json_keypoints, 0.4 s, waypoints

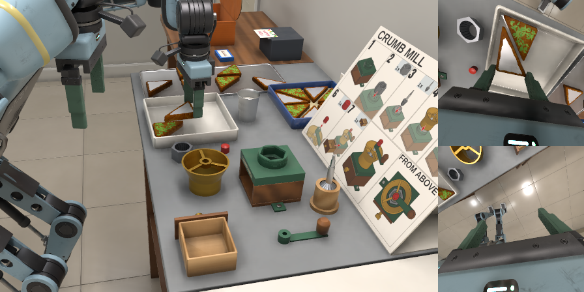R 354 -320 235, 0 0 -100, 0 -100 0, 110. L 503 -15 75, -1 1 -100, -35 94 1, 63. Base. Camera 552 -973 580, 1 84 -54, 100 1 4
{"right": {"points": [354.1, -320.0, 354.7, 354.2, -255.0, 234.7, 354.1, -385.0, 234.7]}, "left": {"points": [503.6, -16.5, 194.6, 488.6, 23.5, 75.1, 517.3, -54.1, 74.2]}, "base": [0.0, 0.0, 0.000]}

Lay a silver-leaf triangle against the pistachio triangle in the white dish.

{"right": {"points": [354.0, -319.4, 355.2, 354.1, -254.4, 235.2, 354.0, -384.4, 235.2]}, "left": {"points": [502.5, -23.1, 193.4, 490.7, 15.5, 73.4, 513.4, -61.5, 73.3]}}
